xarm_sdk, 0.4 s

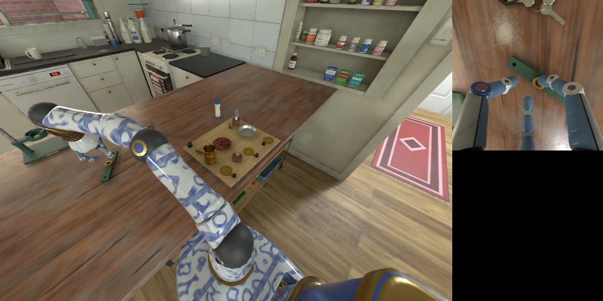R 698 134 67, 25 -15 -96, -81 51 -29, 40, tips 0 -28 147, 24 14 147, -24 14 146. Base. Head -46 46. Camera -4 93 556, 48 -50 -72, -72 -69 0
arm.set_servo_cartesian([697.5, 134.1, 67.0, -163.0, 0.6, -122.4])
arm.set_gripper_position(237)
arm.move_thumb(0.0, -27.8, 146.8)
arm.move_index(24.4, 13.9, 146.8)
arm.move_middle(-23.7, 13.8, 146.3)
base.move(0.0, 0.0, 0.0)
head.move(-46.3, 45.7)

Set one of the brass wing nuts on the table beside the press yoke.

arm.set_servo_cartesian([684.3, 64.3, 114.4, -164.0, 5.1, -129.1])
arm.move_thumb(0.0, -27.9, 146.8)
arm.move_index(24.6, 14.2, 146.7)
arm.move_middle(-23.9, 13.8, 146.2)
base.move(-0.1, 0.0, 0.0)
head.move(-46.1, 45.7)
